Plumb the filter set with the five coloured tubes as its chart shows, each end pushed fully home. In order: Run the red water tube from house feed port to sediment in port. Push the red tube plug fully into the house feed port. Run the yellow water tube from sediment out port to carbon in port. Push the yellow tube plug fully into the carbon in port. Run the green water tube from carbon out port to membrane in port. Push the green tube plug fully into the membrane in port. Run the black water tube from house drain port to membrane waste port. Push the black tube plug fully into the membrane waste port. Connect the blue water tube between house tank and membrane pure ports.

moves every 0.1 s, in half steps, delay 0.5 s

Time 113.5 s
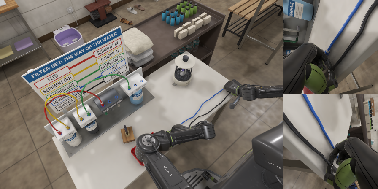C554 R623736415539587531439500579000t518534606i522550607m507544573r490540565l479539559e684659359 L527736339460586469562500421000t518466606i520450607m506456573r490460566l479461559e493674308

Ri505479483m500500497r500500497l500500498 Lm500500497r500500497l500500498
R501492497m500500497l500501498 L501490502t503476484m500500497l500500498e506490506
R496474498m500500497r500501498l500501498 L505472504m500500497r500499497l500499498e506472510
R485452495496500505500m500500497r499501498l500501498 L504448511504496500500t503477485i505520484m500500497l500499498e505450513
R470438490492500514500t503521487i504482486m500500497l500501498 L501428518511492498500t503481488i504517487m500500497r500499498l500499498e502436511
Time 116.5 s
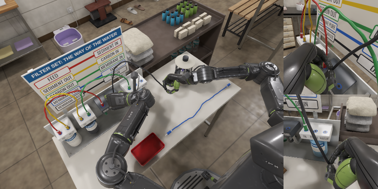C554 R511688386443576469450499587000t517535607i519550608m507545562r489543556l478542550e627664389 L449675376463562569592511539000t517465607i519450608m507455562r489456556l478458551e466644281

hold
R502498499t503523484i505479483 L502498496
Rt503519487i504483486m500500499r500501499
Rt502515491i503486490m500501499r500501498l500501499
Rt502514492i503487491r500500499
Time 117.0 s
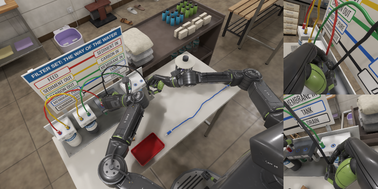C554 R492687387425553459452500588000t517536607i519550608m507545562r489543556l478542550e616673387 L442679378457552574587501550000t517465607i519450608m507455562r489456556l478458551e466654282

Rm500500501l500500501 L500498500
R503500498
hold
hold
hold
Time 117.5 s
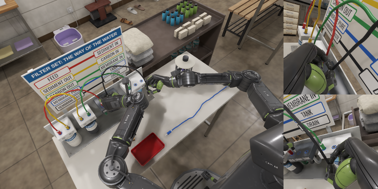C554 R492687387425552459453500588000t517535608i519550608m507546561r490544555l478543550e616674387 L442679378457552574587501549000t517465607i519450608m507455562r489456556l478458551e466655282

hold
L504506502504500500500
L506514506509500499500e500524504
Rr500500501 L505514504e503530505
Re497500499 L503512501e502526503
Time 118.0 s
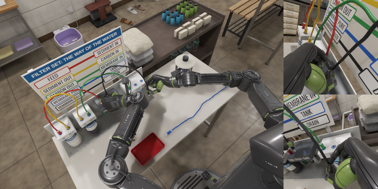C554 R492687387425552460453500588000t517535608i519550609m507545562r490543555l478542551e617674387 L442679378457552574587501549000t517465607i519450608m507455562r489456556l478458551e466655282

L502510499e502520503
L501506497e502516503
L501504497e502512503
R502494499500500500500 L501498497502500499500e502506503
R502500499
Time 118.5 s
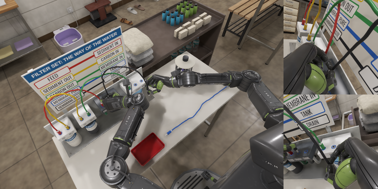C554 R492687387425552459453500588000t517535608i519550609m507545562r490543556l478542551e617674387 L443683379458549576587499549000t517465607i519450608m507455562r489456556l478458551e466660283

hold
hold
hold
hold
L503498498
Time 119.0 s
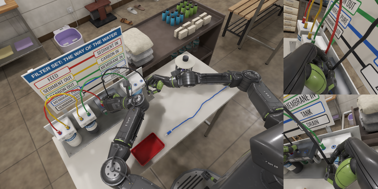C554 R492687387425552459453500588000t517535608i519550609m507545562r490543556l478542551e617674387 L443684379458549576587498549000t517465607i519450608m507455562r489456556l478458551e466662283

hold
hold
hold
L501506495
L501514490e499522494
L499524491t502485492i503513491e502534499
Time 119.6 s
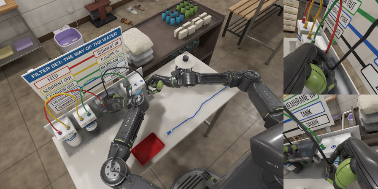C554 R493687387425552459453500588000t517535608i519550609m507545562r490543556l478542551e617674387 L443684379458549576587498549000t517465607i519450608m507455562r489456556l478458551e466662283

L499534494t502483490i503515489e504542500
L499538498t502481488i504517487e507544500
L499548498t502479487i504518485e510548501
L499556498t503477485i505520483e509544499
L499554498t503475484i505521482e508540498
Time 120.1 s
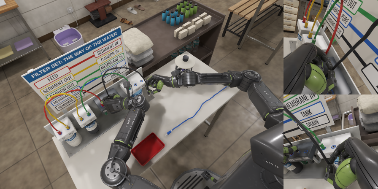C554 R493687387425552459453500588000t517535608i519550609m507545562r490543556l478542551e617674387 L443685379458548577587498549000t517465607i519450608m507455562r489456556l478458551e466665282

Le508536498
L499552498i505521483
L499536498e507526500
L499518498
R496500500 L499502498
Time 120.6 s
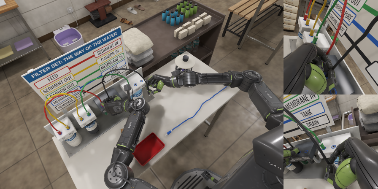C554 R493687387425552459453500588000t517535608i519550609m507545562r490543556l478542551e616674387 L443687378457546578587498549000t518465606i520451606m507455562r489456556l478458551e467673282

L499490498
L501488497t503475483
Li506522481
L502490496t503477484i505521483
Lt504475482i506522480
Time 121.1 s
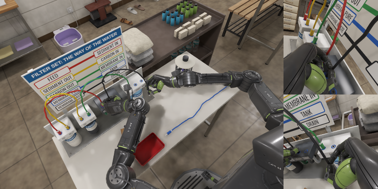C554 R493687387425552459453500588000t517535608i519550609m507545562r490543556l478542551e616674387 L443687378458548577587497549000t518465606i520450607m507455562r489456556l478458551e468675282

Lt504474481
hold
hold
L503496498t503481487i504515487m500500502r500501502l500501501
L503498498t501494496i500499496m500501507r500502506l501502505
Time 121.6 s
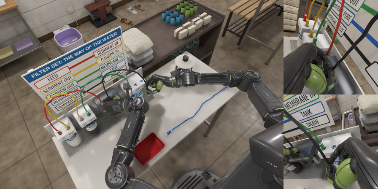C554 R492687387425552459453500588000t517535608i519550609m507545562r490543556l478542551e616674387 L443687378458549576587498549000t517464607i519450608m507455562r489456556l478458551e468675282

L502498496t500504498i498488499m499501510
R502496499500502500500 Lt500506500i498487500l501501507
R502490499500510500500 L502496492t501508500i499488500m500500505r500500502
R501480502500520500500 L506498487t501504501i499491501m500500502r500500502
R500474507500526500500 L512496477t500501500r500500502l500500501
R498472513500530500500 L515496467t500499500i499496501m500500501r500500502
R496472521500532500500 L524498458500508500500i500502500e481500465
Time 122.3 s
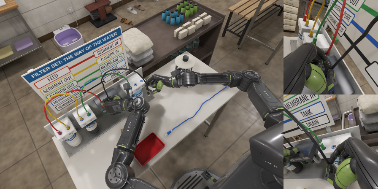C554 R492687387425552460453500588000t517535608i519550609m507545562r490543556l478542551e616674387 L443686379458548577587498549000t517465606i519443607m506457571r490458561l479460555e468675282

R495472526500532500500t502515491i503486489e468490498 L529498455498520501500i500504500r500501501
R492476530500530500500i503487490e466488497 L529498459498532501500
R491478531500530500500t502514492e465492496 L529498466498540501500r500501501
R490482534500532500500e459490494 L527498472498544501500i500501500
R489484532500532500500t502515491i503486489 L528496476500546500500
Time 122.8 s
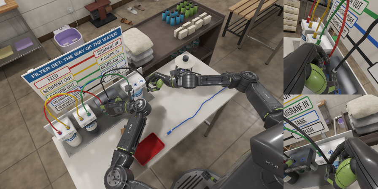C554 R492681390418552476472500596000t517535608i519550609m507545562r490543556l478542551e612675387 L446686373458549577587498549011t518470607i517432608m506457574r490458564l478461559e465676277

R487490529500530500500t502514492i503487490 L529498482500548500500
R488492526500530500500 L528498488498548501500
R488496523500532500500 L522496494498546501500
R487498522500532500500 L520496498498546501500
R490502518500532500500 L517498501498546501500e495478461
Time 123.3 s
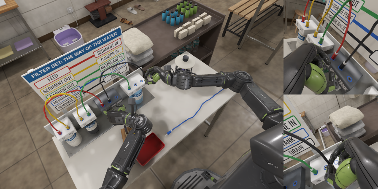C554 R489676400415552501501501600000t517535607i519550609m507545562r490543556l478542551e602672385 L454686364485550586598499518008t518470606i518436608m506457574r490460566l478461559e458675257

R492504514500530500500 L515498502498546501500e496474470
R493510511500524500500t502515491i503486489 L513496506500546500500e496470477
R495514508500516500500t502514492i503487490 L508496509500546500500
R499516505501508502500 L502496511498540501500
R501514502 L499496510499534503500
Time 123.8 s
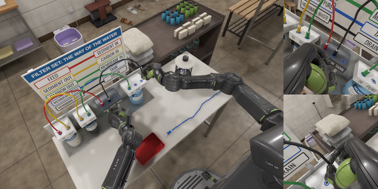C554 R486675408418552525529501596000t517535607i519550609m507545562r490543556l478542551e589671381 L462686362522551583597500475008t518470606i518436608m506457574r490460566l478461559e456671242

R504510500 L499496510501526502500
L500496504501514502500
hold
R502498499
L503498501
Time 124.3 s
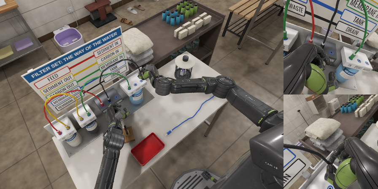C554 R484679411423552537544500590000t517535607i519550609m507545562r490543556l478542551e583672378 L465686364552552568580499439008t518470606i518436608m506457574r490460566l478461559e456663240

L503498501
hold
hold
R505496501 L505498501
R507496500
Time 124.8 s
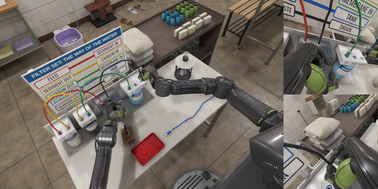C554 R484680411423551537544500590000t517535607i519550609m507545562r490543556l478542551e583673378 L464686364558552563574500432008t518470606i518436608m506457574r490460566l478461559e455662241

hold
hold
hold
R497504499
R496512500
R497514499501500502500
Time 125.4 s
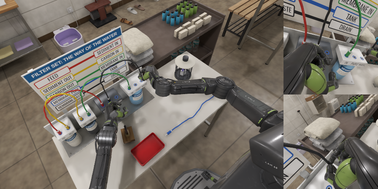C554 R484680411423551537544500590000t517535607i519550609m507545562r490543556l478542551e584673378 L465686365558552563574500432008t518470606i518436608m506457574r490460566l478461559e455663241

R501510502
R503508501e500500500
R504508500
hold
hold
hold
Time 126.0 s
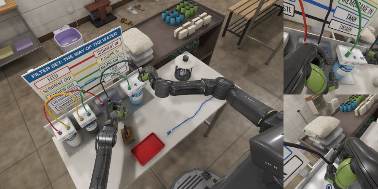C554 R483682411423551538544500590000t517535607i519550609m507545562r490543556l478542551e583674377 L465686365558552563574500433008t518470606i518436608m506457574r490460566l478461559e455663241

R506506499
R507514496
R507524496t502515492i503486490
R506534499t502518490i504484488
R503538501t502520488i504482486
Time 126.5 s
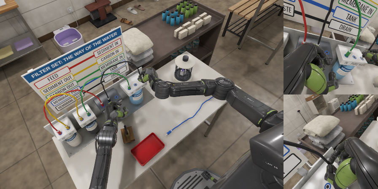C554 R483684411423551538544500590000t517535607i519550609m507545562r490543556l478542551e584674378 L465686365558552563574500433008t518470606i518436608m506457574r490460566l478461559e455663241

R503548501t503522486i505481484
R503554501t503524485i505479483
R503552501t503526483i505478481
R503554501
R501550502e498510497
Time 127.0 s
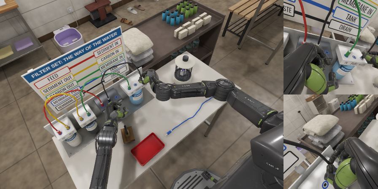C554 R484686411422549538544500590000t518535607i519550608m507545562r490543556l478542551e585677377 L465685364558552563574500433008t518470606i518436608m506457574r490460566l478461559e455663241

R502536503e500500500
R502518503 L500500504
R502500503
R503488501
R502486499
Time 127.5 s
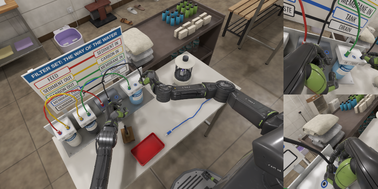C554 R484688410421548538544500590000t518535606i520550607m507545562r490543556l478542551e585678377 L465685364558552563574500433008t518470606i518436608m506457574r490460566l478461559e455663241

Rt503524484i505479482r500500499
Rt503520487i504481485
Rt503523485i505480483
Rt503523484i505479482 L505496497498500501500
R503496498t502517489i503486488m500500502r500499502l501499501 L517496490492502507500
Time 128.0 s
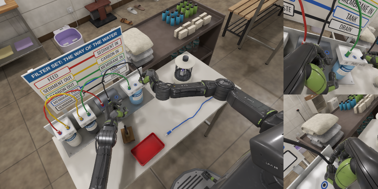C554 R484687411423551537544501590000t517536607i519550608m507545562r490543556l478542551e584676378 L465686365558552563574500432008t518470606i518436608m506457574r490460566l478461559e455663241

R503500498t501505496i501501496m500498506r500498506l501498505 L532498483486502515500
Rt500496499i498511499m500497508r500499506 L540498481482502520500
Rt500494501i498513500m499499508r500498508 L543500481480502521500
R509494499t500493501i498512500m499500506r500499505l500500502 L545502482480502521500
R514496496t500497500i499504500m500500502r500499503l500500502 L546504484480502521500
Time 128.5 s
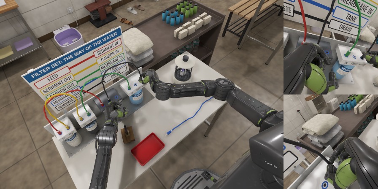C554 R484687411423551538544500590000t517536607i519551609m507545563r490543556l478542551e585676378 L466686364557554562573500432008t518470606i518436608m506457574r490460566l478461559e455662241

R524496490m500500502r500500501 L547506486480504521500
R536498483i500498500l500500502 L548510487479504520500
R556498476e541506517 L549512489479502520500
R572500468501500497500e555506521 L551512488480502521500
R594502469502492485500l501499501e575498527 L551514488480504521500
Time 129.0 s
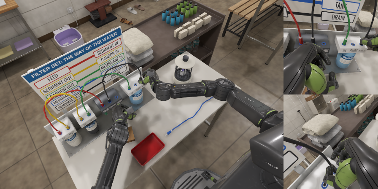C554 R485686410422551538544500590009t517530607i517565607m506543573r490540565l478540557e585676378 L476687358545574550572502431008t518470606i518436608m506457574r490460566l478461559e455658242

R613504474502484473500e595492529 L552516490482504520500
R627508482503480463500e613484528 L551518492482502520500
R632512491505478457500e620474521 L551518492480502521500
R634514501505476455500e631468512 L550522493480502521500
R635518507504476456500e637468499 L550524493480502521500
